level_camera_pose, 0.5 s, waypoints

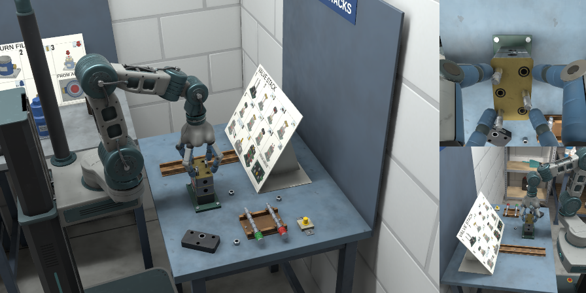R -113 949 1369, 0 100 0, 87 0 -50, 77, tips 0 -48 157, 48 0 158, 0 48 157, -48 0 157. Base. Camera 1080, -3 54 84, 100 5 0
R472737592500600500587500450077t500500500i500500500m500500500r500500500 B500500500

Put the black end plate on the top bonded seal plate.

R471732592501600500588499452096t500491500i510500500m500510500r490500500
